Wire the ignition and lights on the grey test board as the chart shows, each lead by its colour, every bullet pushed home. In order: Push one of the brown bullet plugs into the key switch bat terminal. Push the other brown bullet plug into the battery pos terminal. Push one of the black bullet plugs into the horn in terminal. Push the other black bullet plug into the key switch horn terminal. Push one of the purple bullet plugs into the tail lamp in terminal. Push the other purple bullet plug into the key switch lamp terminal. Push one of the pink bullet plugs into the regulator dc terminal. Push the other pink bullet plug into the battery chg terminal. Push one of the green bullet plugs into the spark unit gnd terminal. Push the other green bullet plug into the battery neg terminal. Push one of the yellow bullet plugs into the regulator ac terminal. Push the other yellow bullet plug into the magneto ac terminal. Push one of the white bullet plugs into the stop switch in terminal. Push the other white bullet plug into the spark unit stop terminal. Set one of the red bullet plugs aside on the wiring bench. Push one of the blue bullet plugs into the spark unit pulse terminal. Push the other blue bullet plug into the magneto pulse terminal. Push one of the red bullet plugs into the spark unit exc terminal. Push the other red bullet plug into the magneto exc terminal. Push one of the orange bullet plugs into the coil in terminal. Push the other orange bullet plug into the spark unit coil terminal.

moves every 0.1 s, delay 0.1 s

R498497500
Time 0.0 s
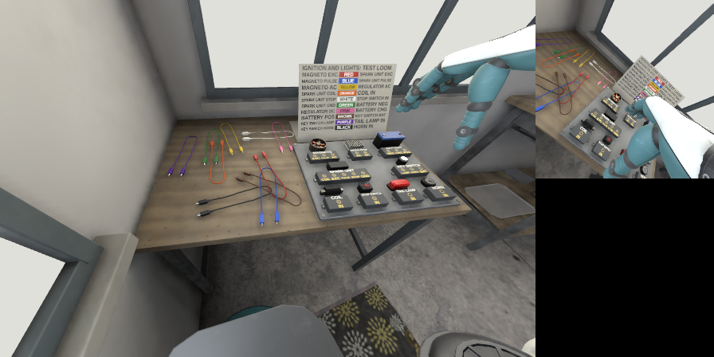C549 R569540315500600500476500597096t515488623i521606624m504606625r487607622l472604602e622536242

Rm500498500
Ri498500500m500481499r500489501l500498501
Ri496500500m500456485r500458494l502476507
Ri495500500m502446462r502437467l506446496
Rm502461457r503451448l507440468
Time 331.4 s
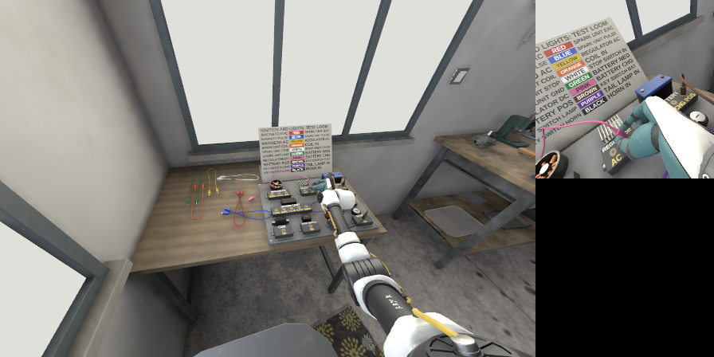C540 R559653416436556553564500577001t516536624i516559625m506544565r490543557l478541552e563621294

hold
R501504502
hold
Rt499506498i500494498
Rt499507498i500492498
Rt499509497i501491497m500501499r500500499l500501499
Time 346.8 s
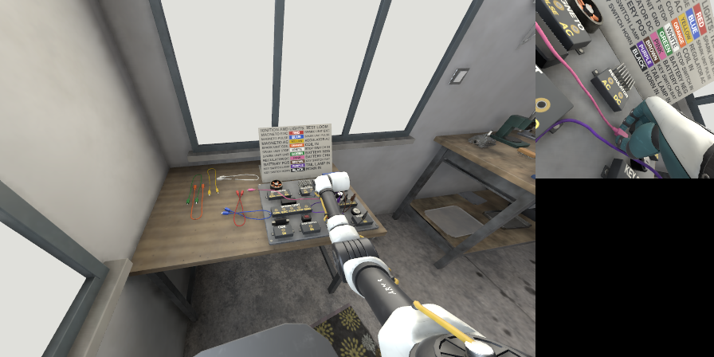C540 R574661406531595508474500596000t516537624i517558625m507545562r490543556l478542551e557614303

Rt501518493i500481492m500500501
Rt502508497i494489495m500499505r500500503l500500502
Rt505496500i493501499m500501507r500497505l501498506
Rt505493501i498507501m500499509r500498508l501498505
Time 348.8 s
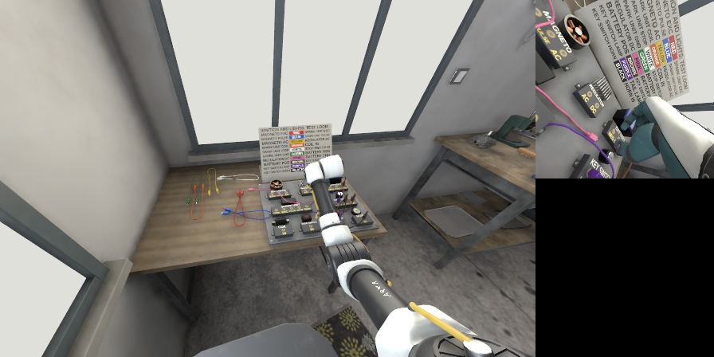C540 R569638405547587513474500596009t515530624i515564625m507543574r490540566l479539560e553616302

R500501502500500499500
R501501502
hold
R501502502t500497500i500503500
R502507503500499500500
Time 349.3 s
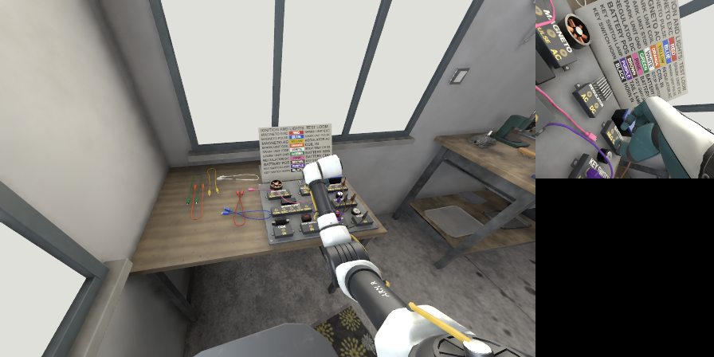C540 R569638405548587513474500597009t515530624i515564625m507543574r490540566l479539560e552617302

R504514503500498500500i500502500
R507526505500496500500
R510534506500495500500
R510537506500495500500
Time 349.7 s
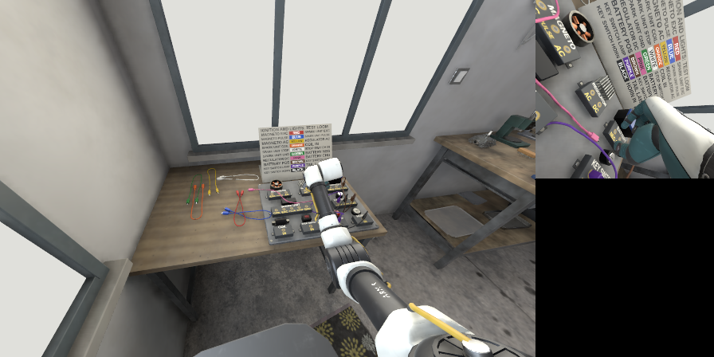C540 R570642406548587514471500596013t514527624i515566625m507543574r490540566l479539560e553617301

R507533505500496500500
R504526503
R502520501
R501515500
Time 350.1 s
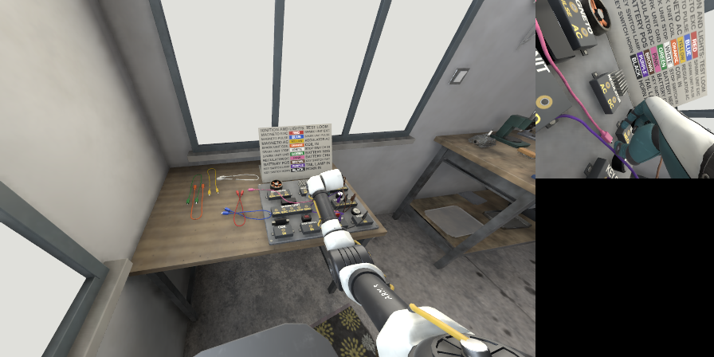C540 R573655407547587516466501594013t514527624i515566625m507543574r490540566l479539560e554618300

R502514499
R502512499
R502511500
R501509501
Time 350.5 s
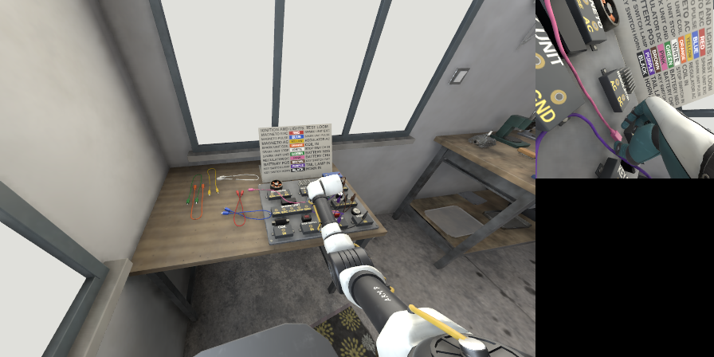C540 R573660406547587517466500594013t514527624i515566625m507543574r490540566l479539560e554619299

R501507502
R500505502
hold
hold
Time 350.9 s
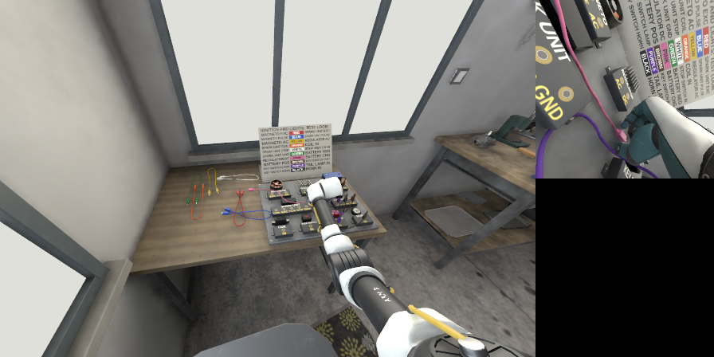C540 R573662406547586517466500594013t514527624i515566625m507543574r490540566l479539560e554619299

R501502502
hold
Rt500505500i500496500
hold
Rt500505500i500495500
Rt501504500i501495500
Rt501504500i501495500
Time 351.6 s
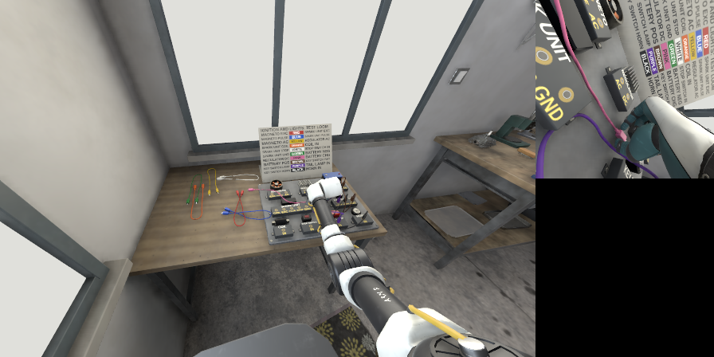C540 R573662406547586517466500594006t515532624i515563625m507543574r490540566l479539560e554619299

Rt500504500i500494500
Rt500504500i501494500
Rt500503499i501495498
Rt501510497i502489496m500500498r500500498l500500499
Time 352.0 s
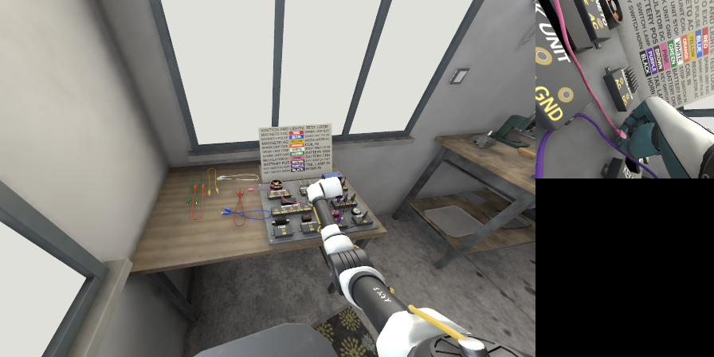C540 R573662406547586517466500594002t515535625i516559626m507543574r490540566l479539560e554619299

Rt502516495i503484494m500500497r500500497l500500497
Rt502516495i503483494m500500497l501500497
Rm500500497r500500497
Rm500500497r500500497l501501497
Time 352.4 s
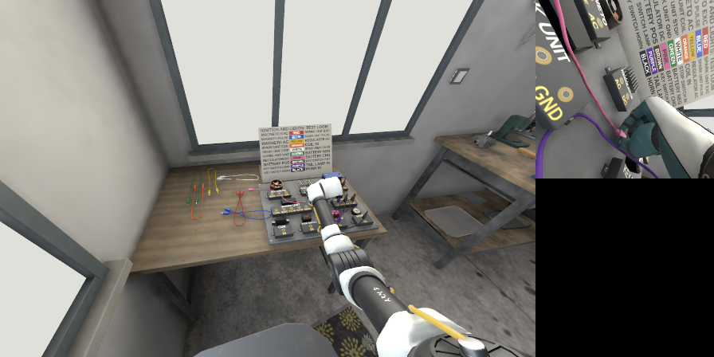C540 R573662406547586517466500594000t515536624i516558626m507544571r490540564l479539557e554619299

Rm500500497
Rm500500497r500500497l500500498
Rt502518494i503481493m500500497l500500498
R501502502t503526489i505473488m500500497r499500497
R501500502t503527488i505472487m500500497l500501498
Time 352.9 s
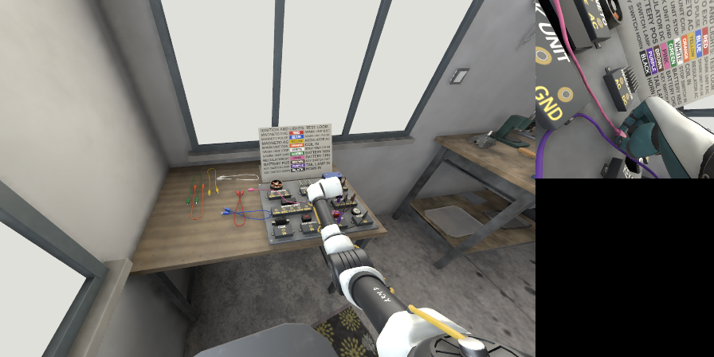C540 R573662406547586517466500594000t515536624i517558626m507544566r491540560l479540554e554619299

R501494502t503527488m500501498r500501498
R501486502t502521492i504478491m500501498l500501499
R500476503499500501500t502513496i503486495r500501499
R500469503499502503500r499501499l500501499
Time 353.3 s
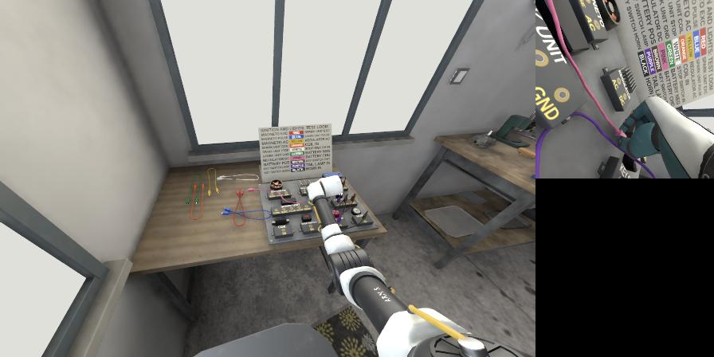C540 R573659405547587517466500594000t515537624i516557626m507545563r490541557l479541552e554619298

R499462505498505507500
R498460506496509511500r500501499
R497460509495513517500t502515495i501484494r500502499
R496463511495517523500t502514496i501485495
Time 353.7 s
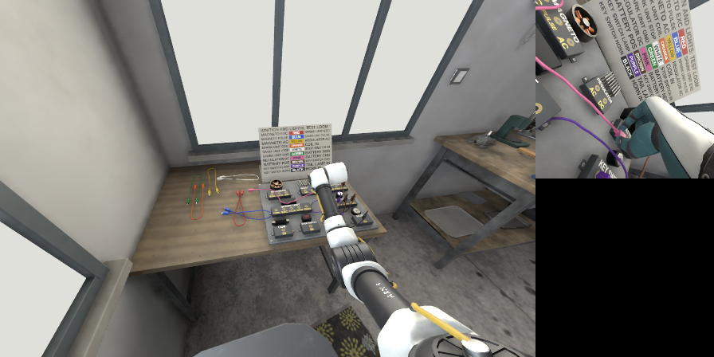C540 R572645406541591512472500596000t515536625i517558626m507545563r490542556l478542551e556615302

R496470511496520528500
R495475512497523530500
R495482511499524532500
R494486511502524532500t501514495
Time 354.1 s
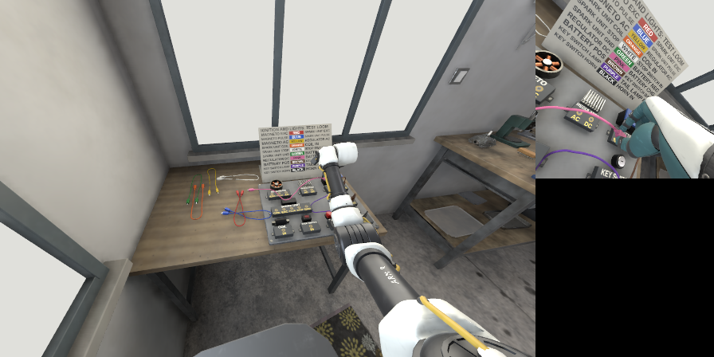C540 R569632409508600501498500600000t515536625i516558626m507545563r490543556l478542551e558605310

R495493509505524532500
R494497509507523532500
R494503508510523531500
R493507508512523529500
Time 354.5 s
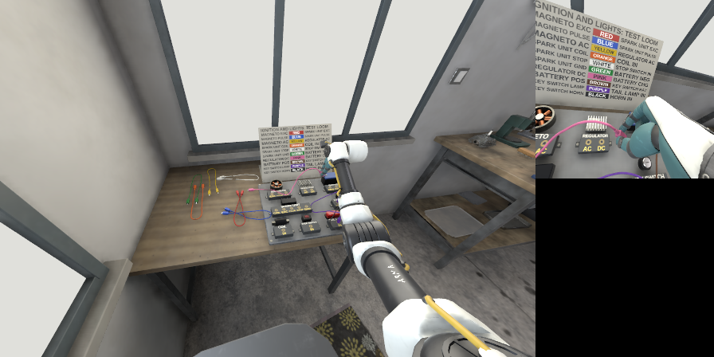C540 R565628412467594511530500595000t514536625i516558626m507545563r490543556l478542551e563605309

R494515506512521525500t502515495i502483494
R494520505512518522500t502514495i502485494
R495528504510514516500
R496531504508510511500
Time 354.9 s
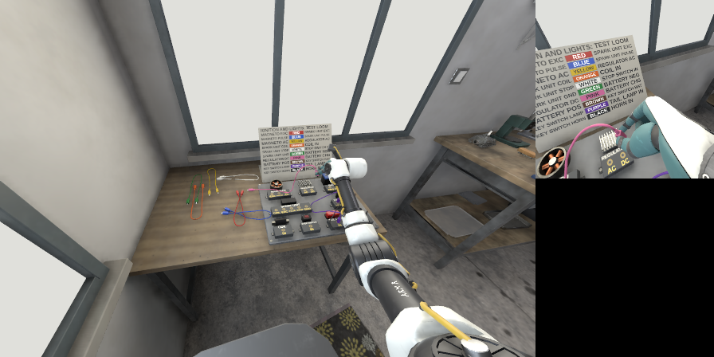C540 R561631415444574538556500583000t514536625i516557626m507545563r490543556l478542551e566615300

R498534504505506506500
R500534503
R501531502
R501526502
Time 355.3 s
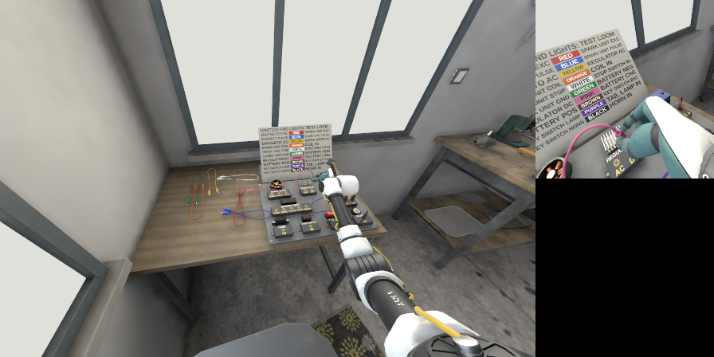C540 R560643416441564549564500577000t514536624i516557626m507545563r490543556l478542551e564620295

R501518502
R501512502
R501507502
hold
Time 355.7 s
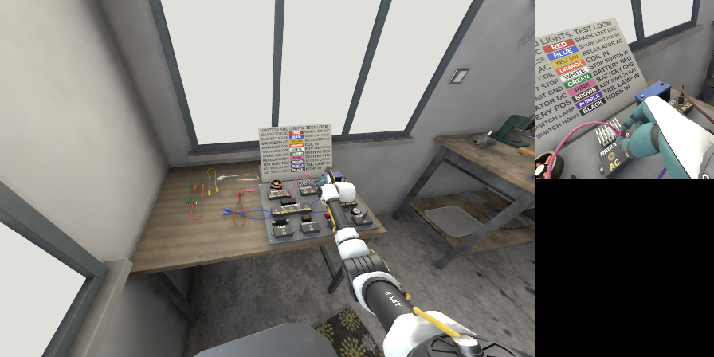C540 R560650416441564549564500577000t514536624i516557626m507545563r490543556l478542551e562620295

R501502503
hold
hold
R500503501t502513496i503486495
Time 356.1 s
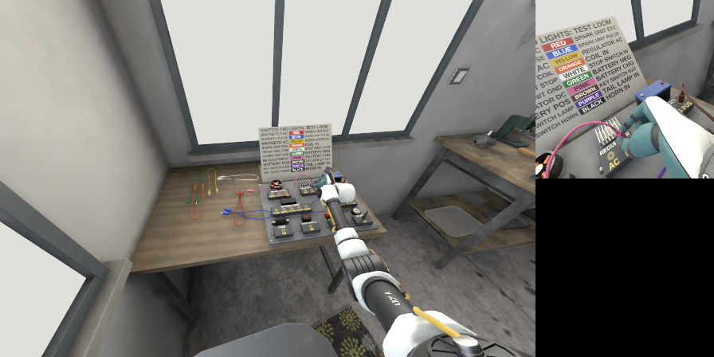C540 R560650416441564549564500577000t514536624i516557626m507545563r490543556l478542551e562620296

R499503501t501512497i502488496
R498505501t502511497
R499506502t502510497i501489496
R500506502i502490497
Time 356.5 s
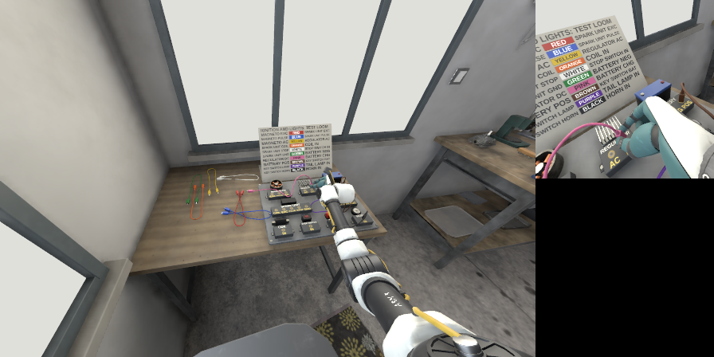C540 R559651416441564549564500577000t513536625i516557626m507545563r490543556l478542551e562620295

R501505502m500500501r500500501l500500501
Rt501509497i501490497
Rr500499501
Ri501490497m500500501
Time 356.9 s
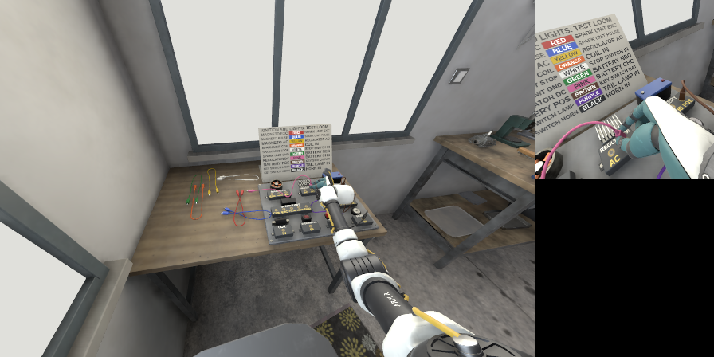C540 R559652416441564549564500577001t514536624i517558626m507545563r490543556l478542551e561621295

Rt501509498
Rl501499501
Ri501491497r500500501
Rt501511497i502489496
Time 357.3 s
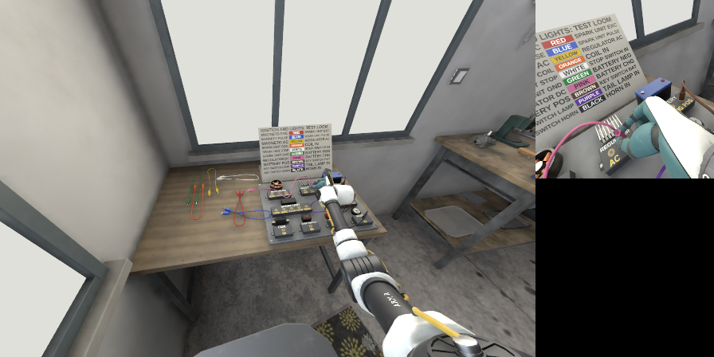C540 R559652416441564549564500577001t514535625i516557626m507545564r490542557l478541552e561621295

R502503502t501512496i502488496r500500499l500501500
R503504501m500500499r500501499l500501499
R504505500r500501498
R504506500t501514496i502486495
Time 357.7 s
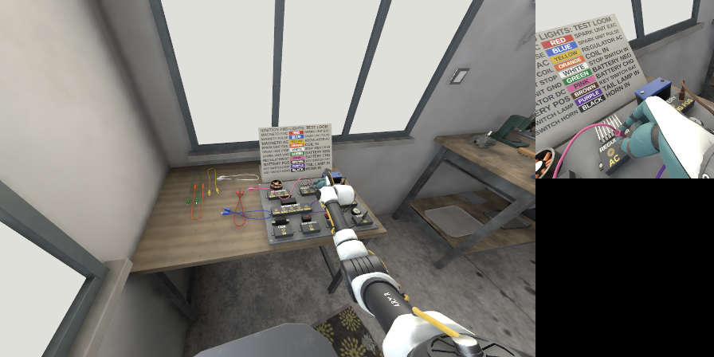C540 R559652416441564549564500577000t514536625i517557626m507545564r490543557l478542552e562621295

R504506500t501516495i502484494
R503506501t501518494i502482493
Rt502520492i503480491
Rt502522491i504478490
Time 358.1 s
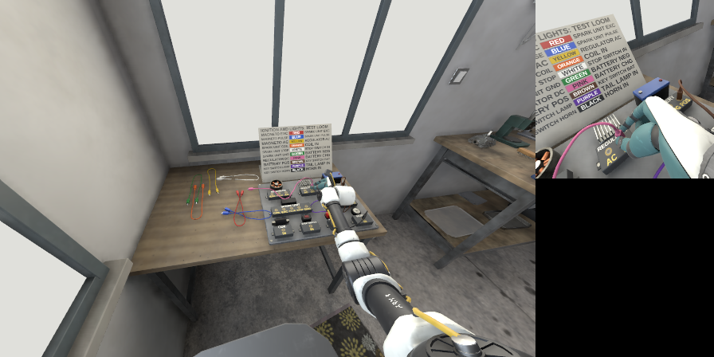C540 R560653415441564549564499577000t514536625i516557626m507545563r490543556l478542551e563621295

Rt502523491i503477490
Rt501523491m500500499
R502505502
hold
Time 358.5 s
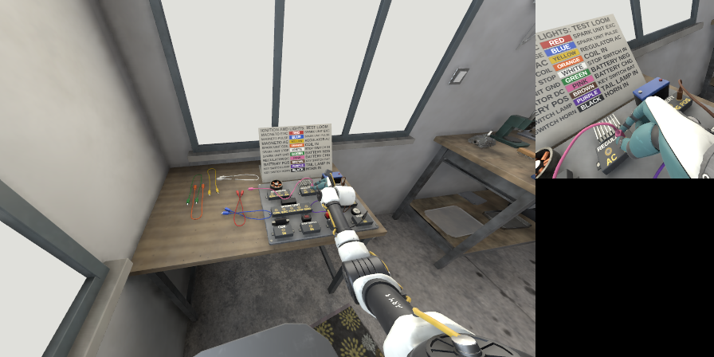C540 R560653415441564549564499577000t514536624i516557626m507545563r490543556l478542551e563621295

hold
R502508500t504529487i506471485
R502509499t504531486i506469484
R502511499
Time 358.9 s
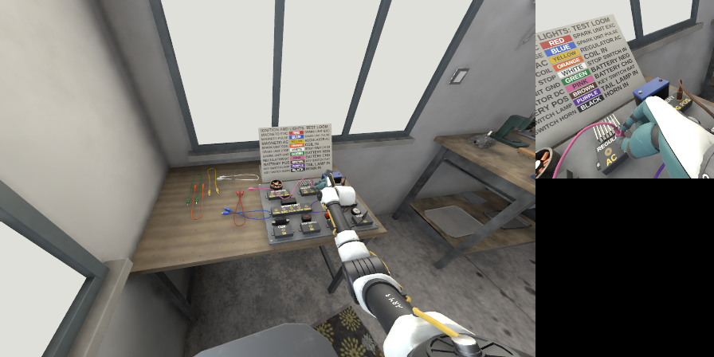C540 R560653415441564549564499577000t514536624i516557626m507545562r490543556l478542551e563621294

R501512499
hold
hold
hold
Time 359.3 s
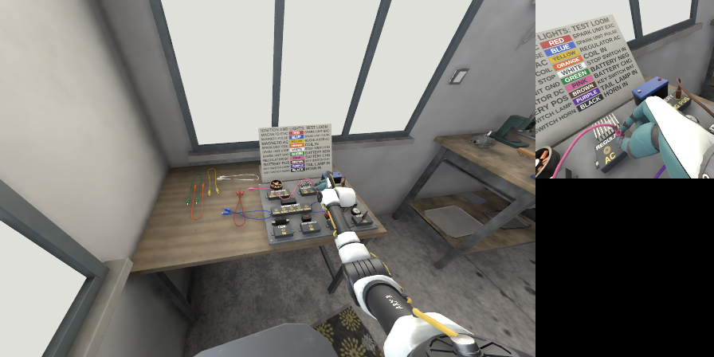C540 R561653415441564550564499577000t514536624i517556626m507545562r490543556l478542551e563622294

R501511501
hold
R502512502
R502512502498500500500
hold
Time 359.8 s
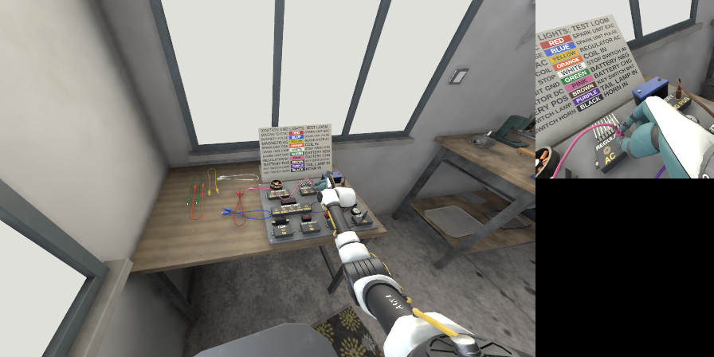C540 R561653415441563550564499577000t514536624i517556626m507545562r490543556l478542551e563621294

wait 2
R501510501t502529487i504473486
R501508502t502527489i504474488
R501507502t502525490i504476489
R500506502i503477489
Rt501524491i504477490
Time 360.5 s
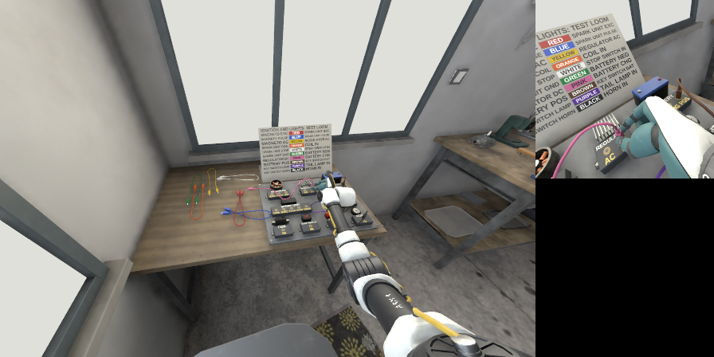C540 R561653415441564549564500577000t514536625i516556626m507545562r490543556l478542551e563621295

R501506501t502523491i504478490
hold
Ri503478491
hold
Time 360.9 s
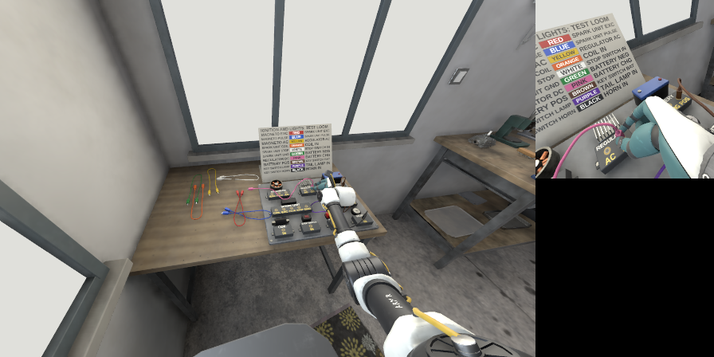C540 R561653415441564549564500577000t514536625i516556626m507545562r490543556l478542551e563621294

R501502502500500500500
hold
R501502503
hold
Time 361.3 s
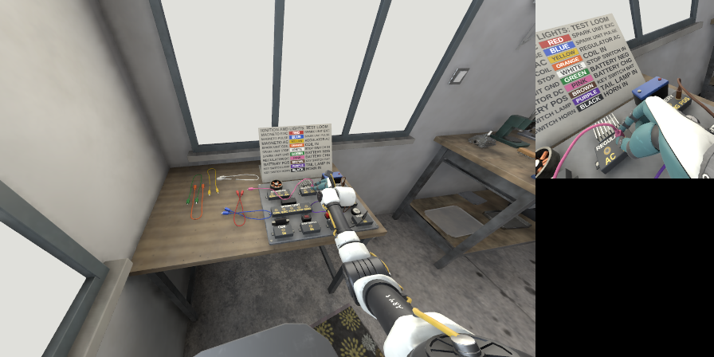C540 R561653415441564549564500577000t514536624i518557626m507545562r490543556l478542551e563621294

Rt501514496i501487495
R502505502499500500500t500502499i500498499
R501506502t500498500i500502500
Rt500496500i500504500
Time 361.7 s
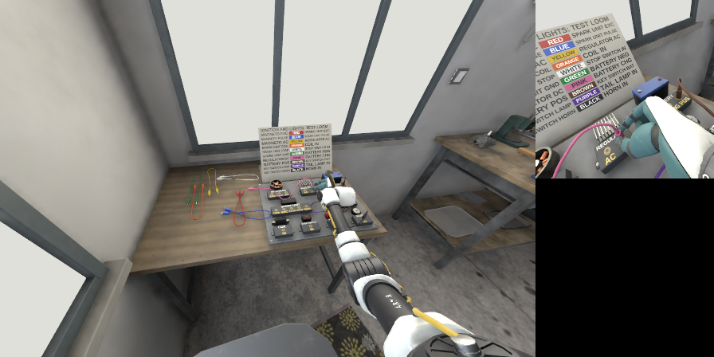C540 R561653415441564549564500577002t514535625i518558626m507545562r490543556l478542551e563621294

Rt500494500i499507500m500500502r500499501l500499501
R501502502t500496500i498506499m500499506r500500503l500500503
Rt501498500i498503499m500498507r500499504l500499504
Rt501500500i499500500m499499507r500497504l501497504
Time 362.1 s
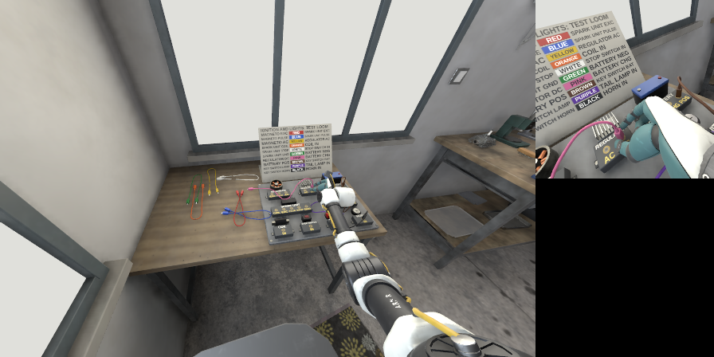C540 R561654415441564549564500577010t514530625i517564626m507544567r490543558l478541553e562621294

Ri499499500m499500503r500498505l501498504
R501501502m500500502r500499505l501499504
R501499503m500500502r500501503
R500495504r500500502
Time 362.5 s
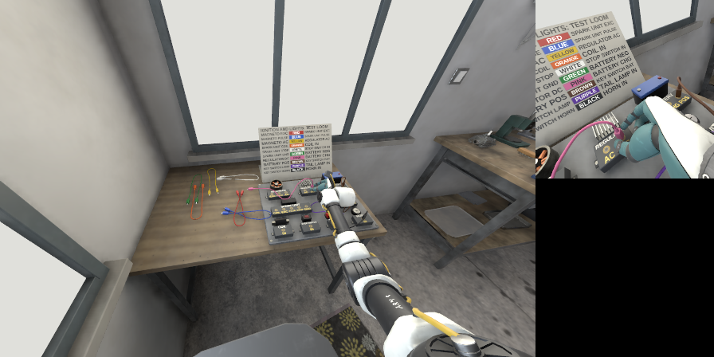C540 R561654414441564549564500577009t515530625i516564626m506543571r490540564l479539559e563621294

R500491505m500500502
R499488505m500501502
R499489504
R500494503
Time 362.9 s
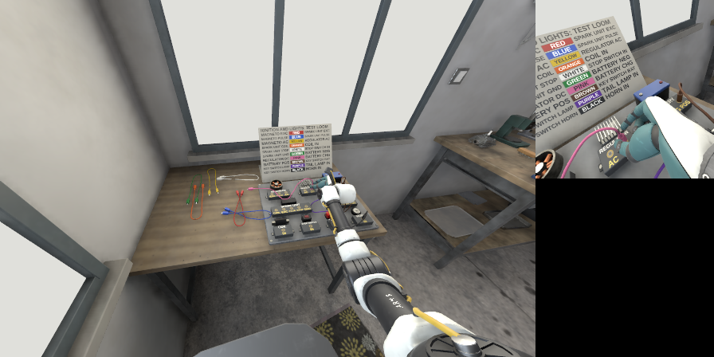C540 R560650415441564549564500577009t515530625i516564626m506543574r490540566l479539559e563621294

Rt500501500
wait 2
R501503503t500506500i500494500
R501504503
R501505503t500505500i501494500
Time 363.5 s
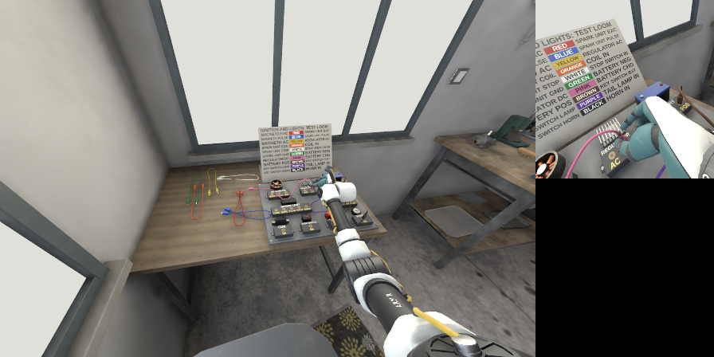C540 R560649416441564549564500577007t515532625i515563626m506544574r490540566l479539559e563621295

R501505502t501511496i502489496m500500499r500500499l500500499
R501505502t502520492i504481492m500500497r500500497l500500498
R501506502t499500500i499501500m500499500r500500501l500500501
R500507501t499502500i499498500m500500501r500500501l500500501
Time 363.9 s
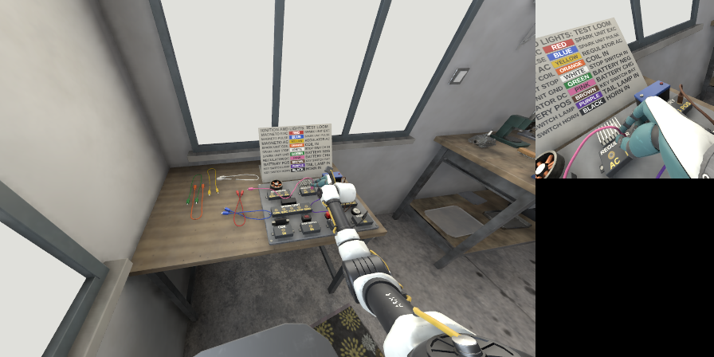C540 R560650416441564549564500577000t516539624i518555625m506544573r490540564l479539558e563621295

R500509501t500509497i499490497m500500499r500500499l500501499
R500511500t501518493i503482492m500500497r500500497l501500497
R501514500t500514495i502486494m500500497l501501497
R500516499t499510497i500490497m500500497r500500497l501501498
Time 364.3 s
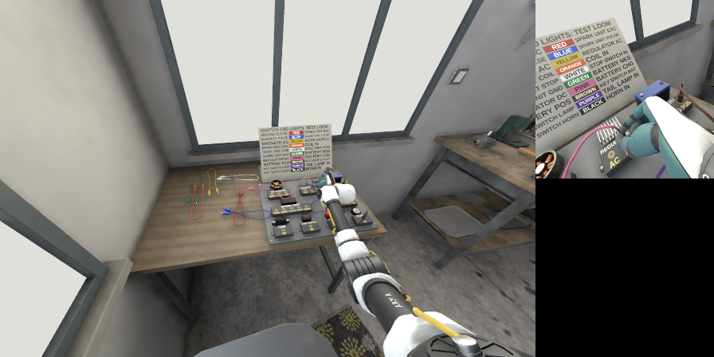C540 R560650416441564550564499577000t517538624i517555625m506544572r490540563l479539557e562621295

R500517499t499508497i500492497m500500497r500500497l501500498
R500520498t499508498i501493498m500500497l500500498
R500522498t499506498i501495498m500500497r500500497l500500498
R500522498t498505499i500496499m500500497r499501498
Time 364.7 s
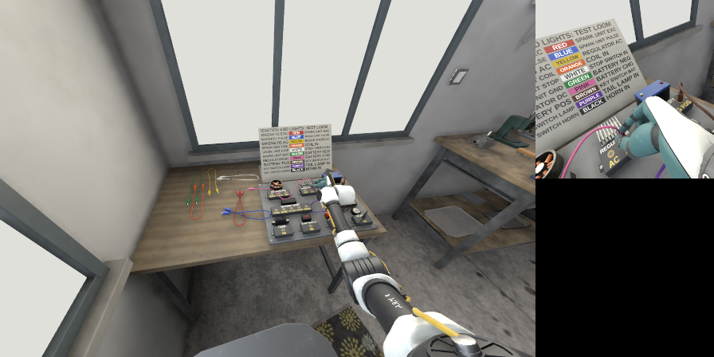C540 R560651416441563551564498577000t518537624i517555625m506544568r491540560l479540555e562621295

Rt497504499i499497499m500501499l500501499
Rm500500501r500501501l500501501
Rt497503499i499497499m500500502r500501502
Rt498502499i500498499m500500503r500500502l500499502
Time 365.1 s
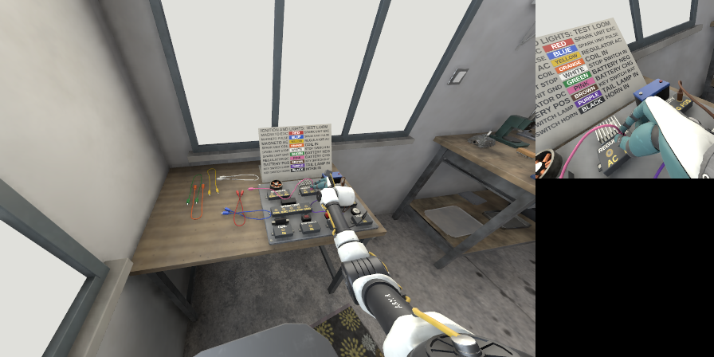C540 R560652416441563551564498577000t518538624i517556625m506544566r490541559l479541553e562621295

R501503503500500500500i500498500r500500502
Rm500500502r500500502l501499502
hold
hold
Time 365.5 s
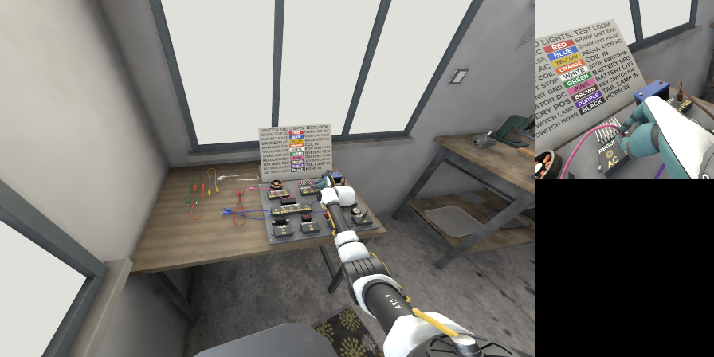C540 R560651416441563551564497577000t517537624i516556626m506544569r490541561l478540556e562621294

hold
hold
R501502502500500500500
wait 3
Rt500501500i500499499
Rt500501500i500499500
Rt500498500i500502500
Rt500496500i500504500
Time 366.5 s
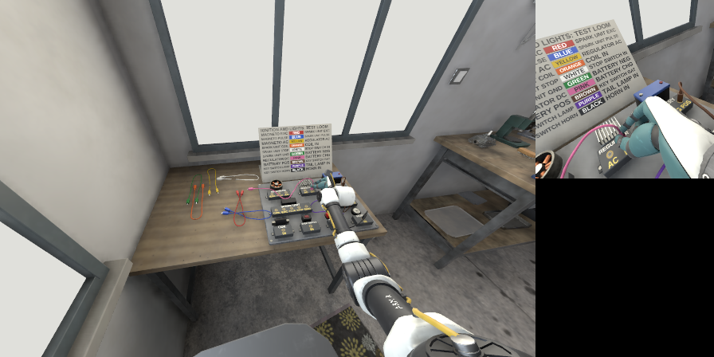C540 R560651416441562551564497577000t517537624i516557626m506544570r490541562l479540556e563621294

Rt500493500i499508500m500500501r500500501
Rt499495500i499507500m500500502r500500502l500500502
Ri499504500m500500502
Rt499499500m500500502r500500502
